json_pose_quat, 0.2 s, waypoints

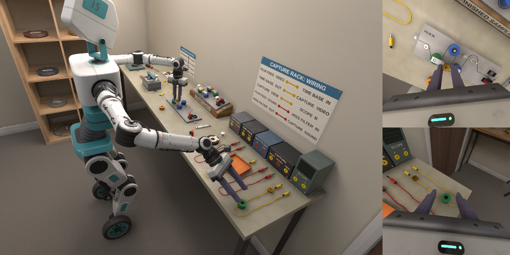R 432 -807 69, 38 -67 -63, -87 -49 0, 64. L 546 40 68, 0 0 -100, 59 -81 0, 24. Base. Camera -90 -1221 818, 43 70 -57, 87 -48 7
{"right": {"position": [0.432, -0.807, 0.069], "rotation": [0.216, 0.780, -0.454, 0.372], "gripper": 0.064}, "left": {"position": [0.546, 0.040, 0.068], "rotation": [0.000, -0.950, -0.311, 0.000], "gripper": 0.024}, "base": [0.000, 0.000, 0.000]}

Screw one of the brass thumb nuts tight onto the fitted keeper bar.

{"right": {"position": [0.432, -0.806, 0.069]}, "left": {"position": [0.547, 0.040, 0.069], "rotation": [0.004, -0.997, -0.080, 0.002], "gripper": 0.000}}
